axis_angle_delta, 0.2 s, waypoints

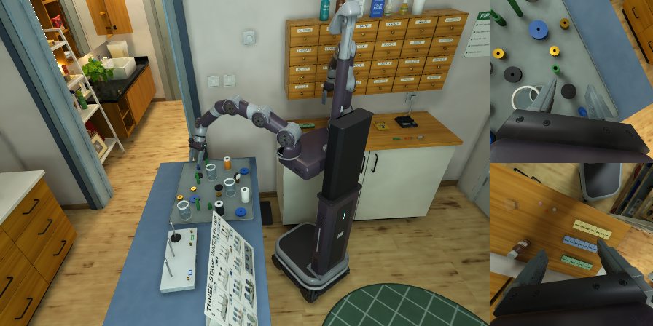R 300 -368 302, 0 0 -100, 0 100 0, 94. L 482 541 130, -17 44 -88, 93 36 0, 56. Base. Camera -868 1027 1111, 69 -42 -59, -56 -83 -6

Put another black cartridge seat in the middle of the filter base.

right position: 0.0 0.0 0.0; rotation: 0.34 -0.94 -0.02 0.1
left position: 0.5 -0.3 -4.8; rotation: -0.24 0.91 -0.33 0.1
base: 0.0 0.0 -0.1
